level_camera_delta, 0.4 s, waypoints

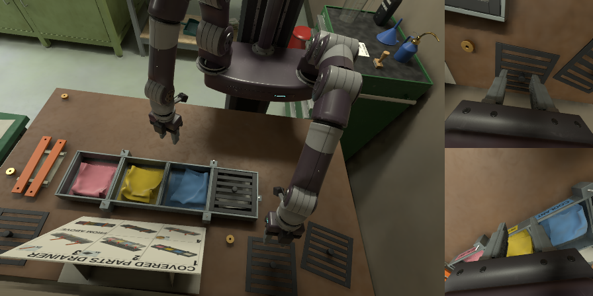R -136 677 459, 0 100 0, 91 0 -42, 42. L 217 712 122, -3 97 -24, 99 0 -10, 42. Base. Camera 812, 7 85 53, 100 -8 0

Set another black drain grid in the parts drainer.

R500500500 L517531459492500501500 B500500500
